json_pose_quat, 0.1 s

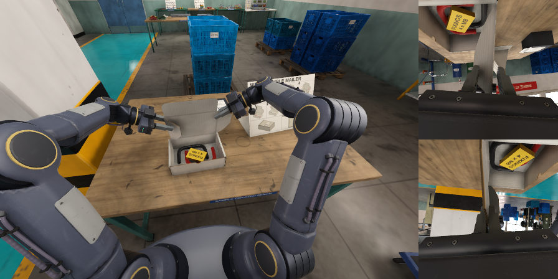R 547 -110 209, 2 85 -52, -98 -8 -17, 2. L 530 97 194, 17 -83 -53, 98 8 17, 33. Base. Camera 52 -11 592, 68 -9 -73, -13 -99 0
{"right": {"position": [0.547, -0.110, 0.209], "rotation": [0.381, -0.669, 0.561, 0.304], "gripper": 0.002}, "left": {"position": [0.530, 0.097, 0.194], "rotation": [0.405, 0.621, 0.615, -0.268], "gripper": 0.033}, "base": [0.000, 0.000, 0.000]}

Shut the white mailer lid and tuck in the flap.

{"right": {"position": [0.547, -0.109, 0.208], "rotation": [0.381, -0.672, 0.557, 0.305], "gripper": 0.001}, "left": {"position": [0.529, 0.098, 0.194], "rotation": [0.407, 0.619, 0.615, -0.271], "gripper": 0.000}}
